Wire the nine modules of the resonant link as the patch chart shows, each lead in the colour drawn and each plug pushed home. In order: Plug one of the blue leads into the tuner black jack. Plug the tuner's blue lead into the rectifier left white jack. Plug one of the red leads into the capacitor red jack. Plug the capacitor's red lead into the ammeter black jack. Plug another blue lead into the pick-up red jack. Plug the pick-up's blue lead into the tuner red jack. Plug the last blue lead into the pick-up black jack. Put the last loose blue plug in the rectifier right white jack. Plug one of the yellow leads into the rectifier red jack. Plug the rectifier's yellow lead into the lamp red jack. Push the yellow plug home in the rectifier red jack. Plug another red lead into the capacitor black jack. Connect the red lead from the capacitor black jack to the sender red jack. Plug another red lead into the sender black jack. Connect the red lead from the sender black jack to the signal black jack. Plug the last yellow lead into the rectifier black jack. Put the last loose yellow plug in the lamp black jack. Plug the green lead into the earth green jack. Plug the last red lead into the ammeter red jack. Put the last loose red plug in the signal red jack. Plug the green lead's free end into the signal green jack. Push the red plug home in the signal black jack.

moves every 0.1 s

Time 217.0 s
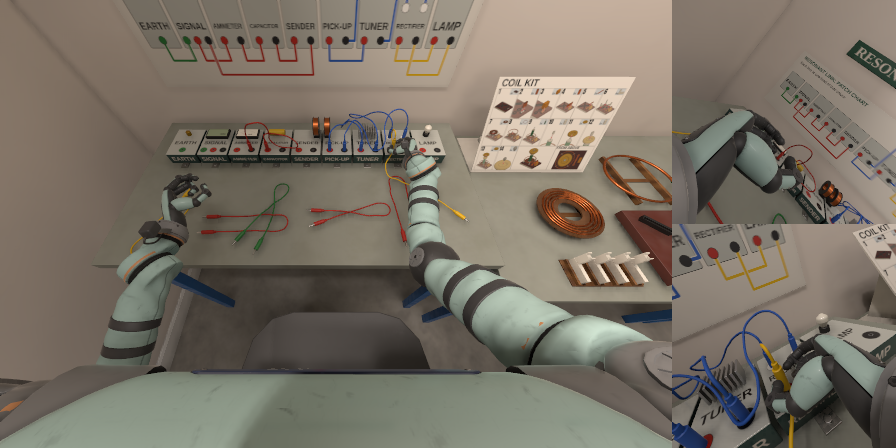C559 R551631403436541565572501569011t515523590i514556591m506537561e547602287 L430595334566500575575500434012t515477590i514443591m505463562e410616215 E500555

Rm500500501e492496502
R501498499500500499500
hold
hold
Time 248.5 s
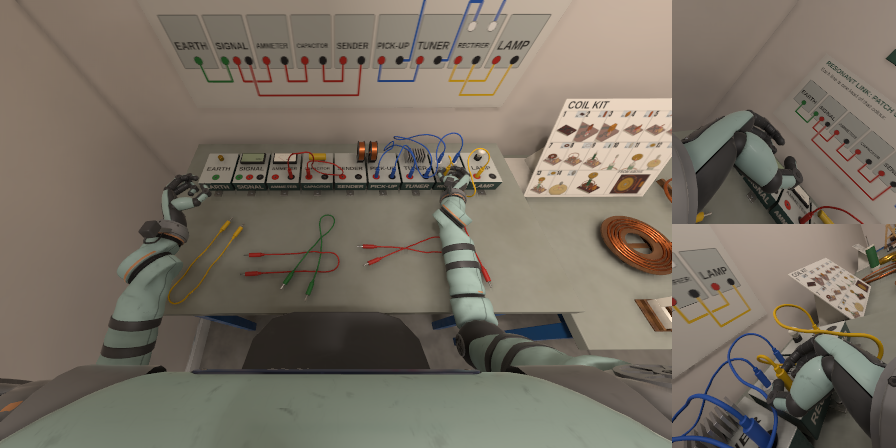C559 R588628373474521594596500527003t515526590i516547591m505537562e572622253 L430595334566500575575500434012t515477590i514443591m505463562e410616216 E500555

Rt503523486i504481485
Ri504482486m500500497
Rt503520488i504482487m500500497
Rt503519489
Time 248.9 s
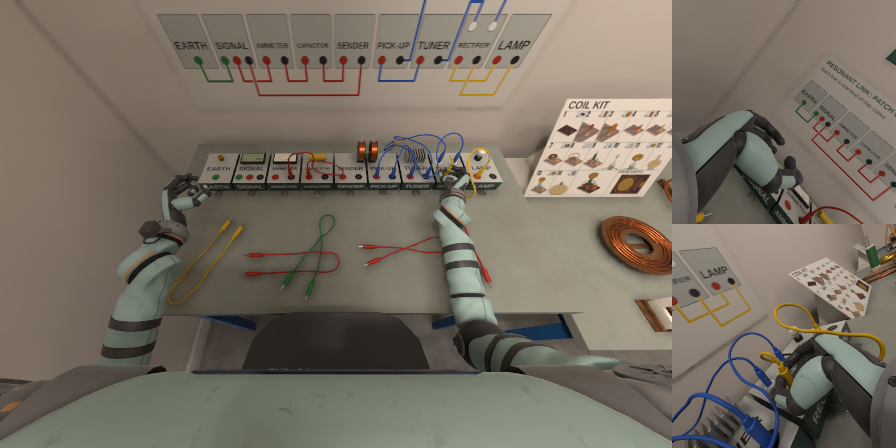C559 R587628373474521594596500527000t515530589i516545590m505537558e572622253 L430595334566500575575500434012t515477590i514443591m505463562e410616215 E500555

Rm500500497
hold
Rt502515491i503486490
Rt501505497i501495497m500500501
Rt500499500i500501500
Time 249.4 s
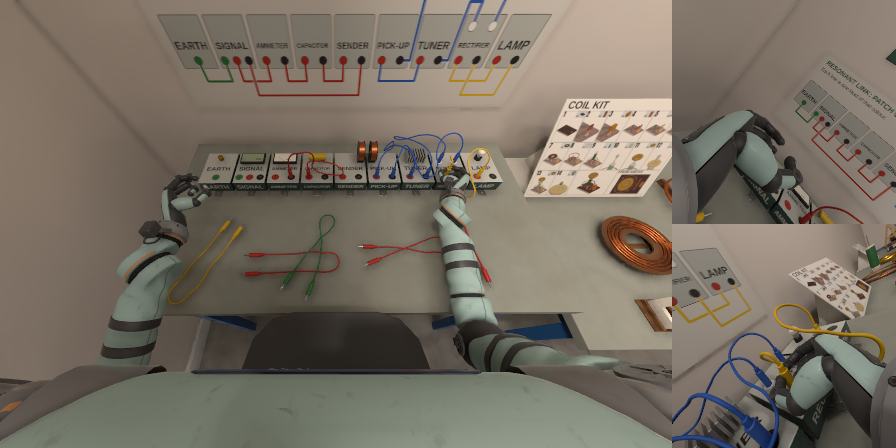C559 R587628373474520594596500527000t515530589i516545591m505537556e572622253 L430595334566500575575500434012t515477590i514443591m505463562e410616215 E500555

Rt500499500
Rt500499500i500501500
Rt500499499i500501499
Rt500495500i499507499m500500501
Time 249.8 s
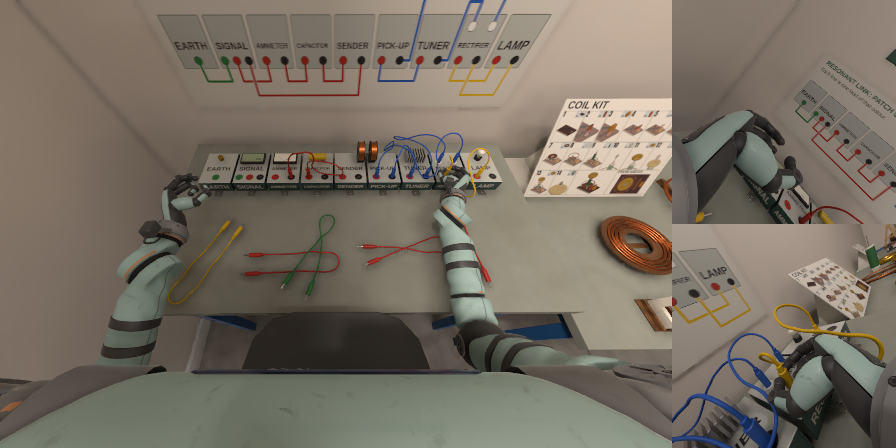C559 R588628373474521594596500527003t515527589i516548591m505537557e572622253 L430595334566500575575500434012t515477590i514443591m505463562e410616216 E500555

Rt500494500i499509499m500499503
Rt500494501i499508500m500499503
Rt500499501i500503501m500500504
Rt500502501i500500501
